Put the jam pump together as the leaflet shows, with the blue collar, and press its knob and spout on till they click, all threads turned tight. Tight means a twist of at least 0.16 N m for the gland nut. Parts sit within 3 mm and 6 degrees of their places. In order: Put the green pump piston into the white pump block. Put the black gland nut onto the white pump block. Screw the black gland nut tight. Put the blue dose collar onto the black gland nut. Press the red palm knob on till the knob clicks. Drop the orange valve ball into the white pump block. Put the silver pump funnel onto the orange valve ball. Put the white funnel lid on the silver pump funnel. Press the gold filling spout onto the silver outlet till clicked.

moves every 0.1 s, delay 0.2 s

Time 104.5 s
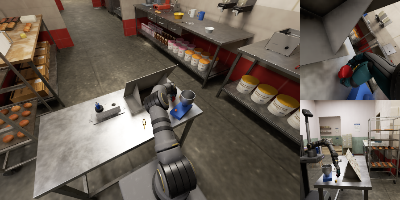C546 R546673421507600496552500585034t513514605i521561605m505561605e507593333 E472546

R459484461499489500500
R453485457499487500500
R452484456499487500500
R451484456499487500500
R452483457499486500500
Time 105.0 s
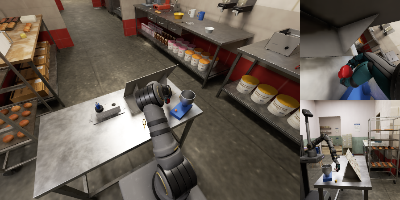C546 R531666406508600497538500592034t513514605i521561605m505561605e500575324 E472546

R451482458499485500500
R451481459499485500500
R449480461499484500500
R447480465499483501500
R445479470499482501500
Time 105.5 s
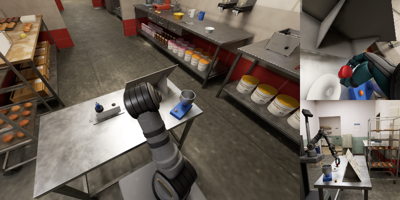C546 R509658388509600499517500599034t513514605i521561605m505561605e494560306 E472546

R443478475500481501500
R441478482500481500500
R439478488500482500500
R438478495499483500500
R437479500499483500500
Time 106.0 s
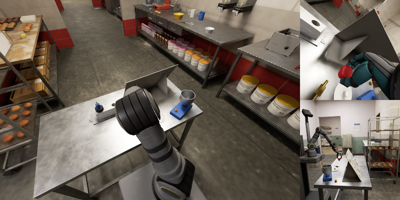C546 R485649376508600501489499599034t513514605i521561605m505561605e493552291 E472546

R437481504500484500500
R436482506500485501500
R436483507500486501500
R436483508500486501500
R437484509500487501500
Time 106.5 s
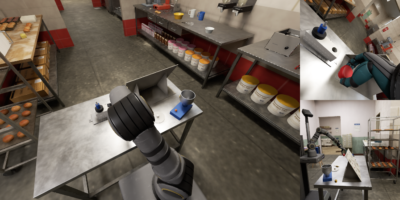C546 R457641376508600503465500594034t513514605i521561605m505561605e490553288 E472546

R437484509500487501500t503522495i498488498m500489497
R437485509500488501500
R438486509500488500500e477527516
R443488508500489501500
R451491508500490501500
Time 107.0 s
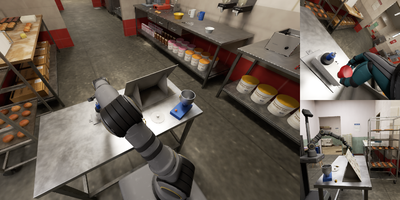C546 R428634380507600504448500585034t514514605i520560606m505560605e482561294 E472546

R468497506500493501500
R484503505
R495506503501498501500
Rt500522495i498488497
hold
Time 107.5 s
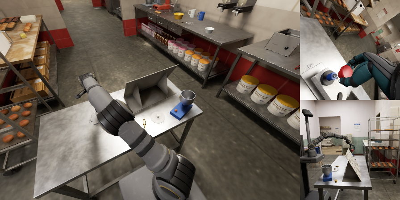C546 R412632382507600504438501579034t514514605i520560606m505560605e475572301 E472546

R501500501
hold
hold
R501503501499500501500
R502507501498499502500
R502510501498499502500
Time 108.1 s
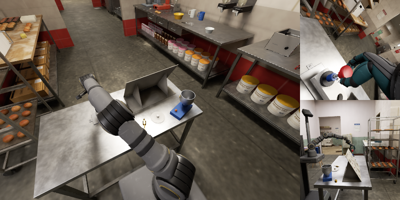C546 R412633383506600505438500578034t513514605i519560606m505560605e475572301 E472546

R501510501
R501509500499500501500
R501508500
hold
R501502501
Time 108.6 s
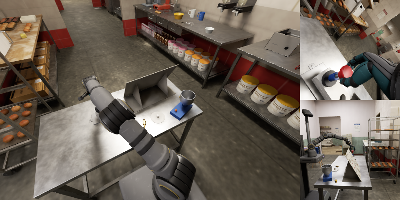C546 R412637383504600503437500578034t513514605i519560606m505560605e476573302 E472546

hold
hold
hold
R501504500t501532490i498483495m500485495
R501508500t502537486i498480493m500482493
R501512500t503539485i498479493m500481492
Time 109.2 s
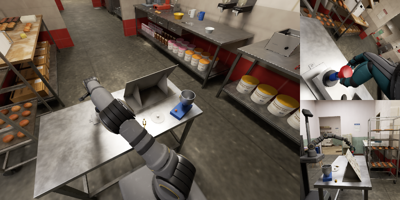C546 R412638383504600503437500578034t513514605i519560606m505560605e476573303 E472546

R501513500
R501514500
R501516500
R501516500
R501513500
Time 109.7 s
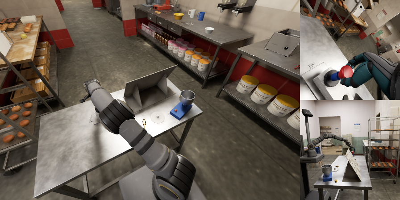C546 R411641384503600504437499578033t512514605i520560605m506560605e475574304 E472546

R501506501
R501496501
R501486501
R501477501
R501472500
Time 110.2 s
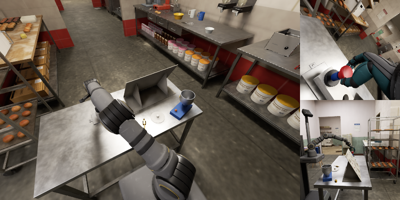C546 R412640383504600503437500578033t511514605i520559605m506560605e475574303 E472546

R501475500
R501482500
R501488501
R501492501
hold
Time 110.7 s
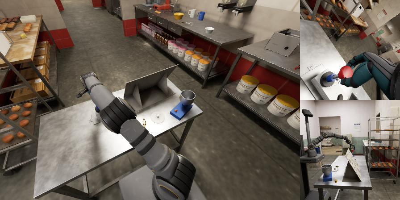C546 R412631383504600503437500578033t511514605i520559605m506560605e477572302 E472546

hold
hold
R501503500t506540485i498481494m498480492
R501512500
R501521499
R501526499
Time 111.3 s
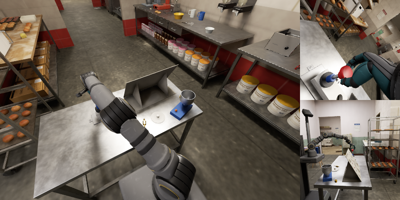C546 R412631383503600503437500578033t511514605i521559605m506560605e477571302 E472546

R501523500
R501516500
hold
R501504500
hold
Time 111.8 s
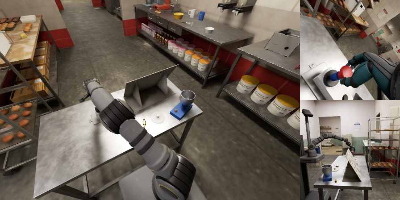C546 R412640383504600503437500578033t512514605i521559605m505559605e476574303 E472546

hold
R501500501t503531491i497485496m500485495
R501499501t501511498i499495499m500495498
R501499501500500500500t500499500i500501500m500501500
R501497501t500499500
R501489500t500499500i500502500m500502500
R503480500t500499500i500502500m500502500
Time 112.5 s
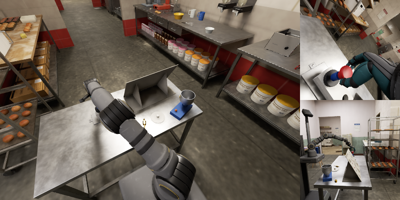C546 R412640383504600503437500578037t512512605i521561606m505561606e475574303 E472546

R517478497500501500500t500496500i500505500m500505500
R535484495501501499500t500493500i500510500m500510500
R552495493501502499500t500492500i500511500m500511500
R562504492501502499500t500495500i499508500
R566511492500502498500t500498500
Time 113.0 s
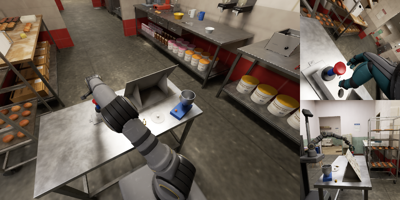C546 R419634382504600504438499578050t512507605i521569606m505569606e479568301 E472546

R567513492500502498500
R568514492500502498500t501501500
R568514492500503498500
R567515493500503498500
R567515494501503498500
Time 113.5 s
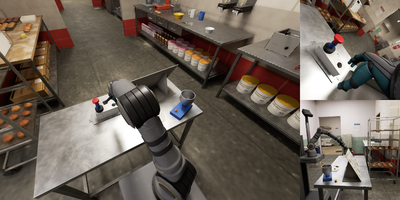C546 R448639379506600505441499580058t513504605i520574606m505574606e493555296 E472546

R567515495501502498500
R567515496501502498500
R567516499500503498500
R568517501500503498500
R568517504500503498500
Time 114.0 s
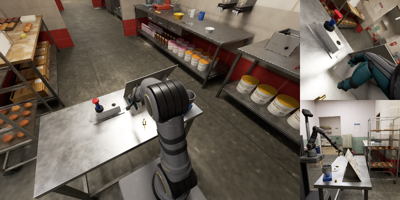C546 R477645376508599507444499583058t513504605i520574606m505574606e509549296 E472546

R568517507501503498500
R567517509501503498500
R567516512501503498500
R567515513501503499500e541514508
R567515514501503499500e538516507
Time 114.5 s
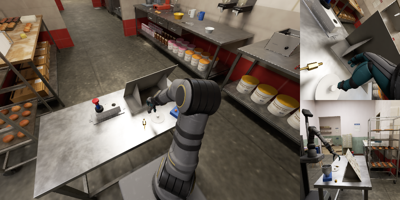C546 R506653378512599507447500585058t513504605i520574606m505574606e529550300 E472546

R566515515501503499500
R565515515501502498500
R559514514501502498500
R551513513501502498500
R534513510
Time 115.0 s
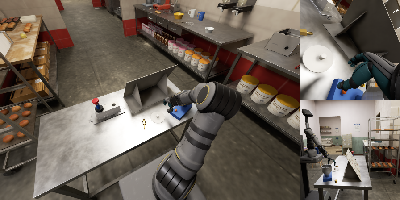C546 R535660385514599508451500587058t513504605i520574606m505574606e545557304 E472546

R517513506
R506509503
hold
R500501501
hold
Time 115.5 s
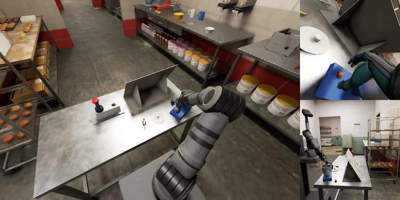C546 R546665388515598508452500588058t513504605i520574606m505574606e553564306 E472546

hold
R499500500
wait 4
R499500500
hold
hold
hold
R500505501t500501500i500499500m500497500
R501511501t500507500i500493500m500492500
R502516501t500510500i500489500m500488500
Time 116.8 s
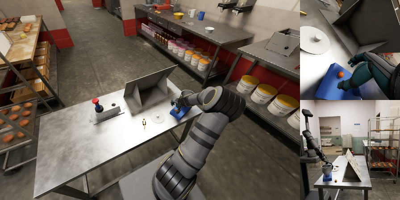C546 R546665388515598508452500588058t513504605i520574606m505574606e553564307 E472546

R502516502t500510500i500490500m500489500
R502514502t500510500i500495500m500494500
R501510501t500503500i500495500m500496500
Rt500504500
R500502500t500502499i500497499m500497499
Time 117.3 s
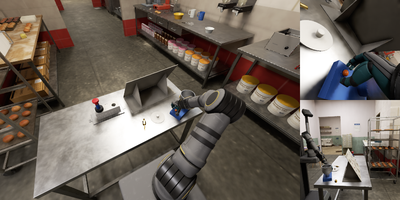C546 R547671389515598508452500588033t513516605i520563606m505561606e556568308 E472546

Rt500508499i500495499m500496499
Rt500501500i500499500m500501500
Ri500501500m500502500
Rt500501500i500499500m500498500
Rt500505500i500496500m500495500
hold
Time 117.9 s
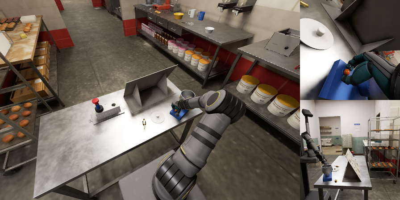C546 R547672389515598509452500588026t513520605i520558605m505559605e558569309 E472546

Rt500505500i500496500m500495500
Rt500504500i500496500m500495500
Rt500504500i500496500m500495500
Rt500505500i500501500m501500500
Rt500504499i500499500m500498499
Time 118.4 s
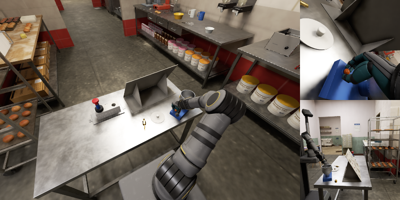C546 R547672389515598509452500588015t513525605i520554605m505552605e557569309 E472546

Rt500508498i499497499m500496498
Rt501510496i499494498m499493497
Ri499494498
R499493500t501510497i499493498m500492497
R497487499t501508498i499494499m500493498
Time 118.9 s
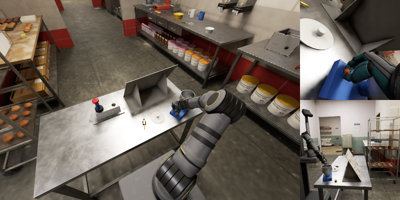C546 R547672389515598508452500588012t513528604i520553605m505552606e557569309 E472546

R486484497500500501500t501507498i500495499m500495498
R471486494499499502500i500496499
R455489491499498502500
R445491490498498502500t500508498
R439493490498497502500
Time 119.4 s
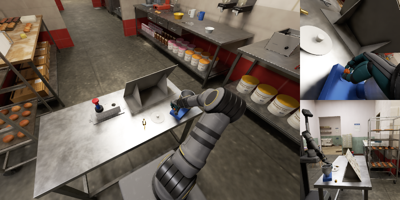C546 R543668388514599508452500588012t513527604i520552605m505551605e554565307 E472546

R437493490498497502500t500509498
R436493491498497502500t501511497i499496499m500495498
R436492493498497503500t501510497m500496498
R436492496498497503500t501508498m500496499
R436492499498497503500
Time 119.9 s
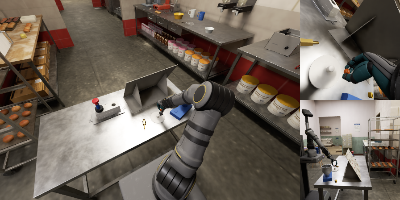C546 R517664383511599506448500586012t513527605i520552605m505551605e543560309 E472546

R436492502499497503500t501509497m500495498
R436492506499497503500t500508498m500496498
R436492508499497503500
R436492511499497502500e436504499
R436492512499497502500
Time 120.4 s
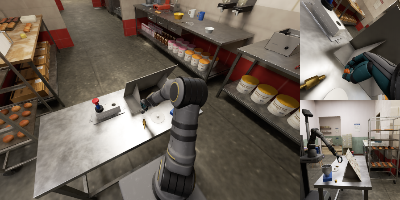C546 R489661382507600504444500583012t513527605i520552605m506551605e525557312 E472546

R435491514499497502500
R436491515499497502500
R437492516499497502500
R438493516499497502500
R440494516499497502500t501510497m499495498
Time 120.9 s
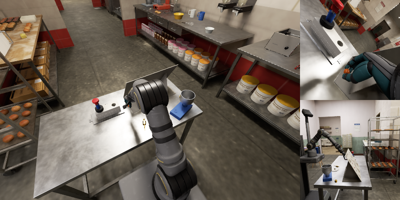C546 R461658388503600502441500581012t513527605i520552605m506551605e499561311 E472546

R449498514t501511496i499495498
R460503511500498502500t501512496
R477509507
R490513504t501511497i499494498m500494498
R498513502t501509498i499495499m500495498
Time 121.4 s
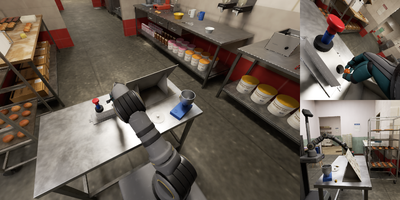C546 R437656394501600500438501579011t513528604i520552605m505551605e483574312 E472546

R500510500t501507498i499496499m500496498
R500506500
hold
Rm500497499
hold
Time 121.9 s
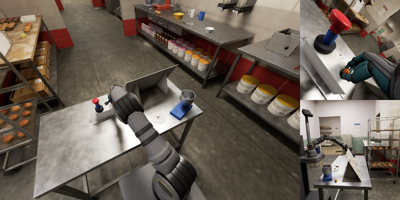C546 R434661395500600500437500578012t514527605i520552605m505550605e482578314 E472546

hold
hold
R501499500
R502499500
hold
hold
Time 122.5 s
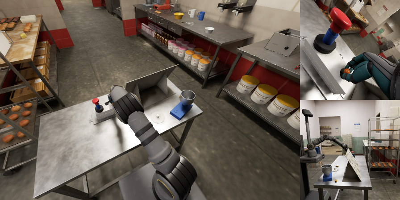C546 R434661395500600500438500578012t514527605i520552605m505551605e482578314 E472546

hold
Rt500506498i500497499m500497499
R500498501t500502500i500499500m500499500
Rt500499500i500501500m500501500
R500497501t500499500i500501500m500501500
R501489500t500498500i500502500m500502500
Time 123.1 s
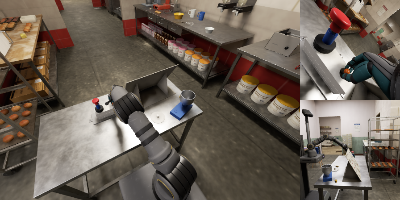C546 R434661395500600500438500578013t513526605i520552606m505551606e482577314 E472546

R503479499500501500500t500498500i500503500m500503500
R513473493501504500500t500495500i500506500m500506500
R526473486502507500500t500494500m500506500
R542479479504510500500
R554487474504511500500
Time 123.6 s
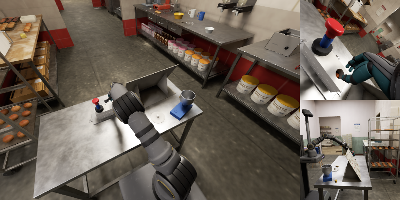C546 R436654394500600501440499580022t513522605i520557605m505556606e483574311 E472546

R561493471504512500500
R564495470504513500500
R564495470504514500500t499500500
R564495470504514500500
R564495471505515500500
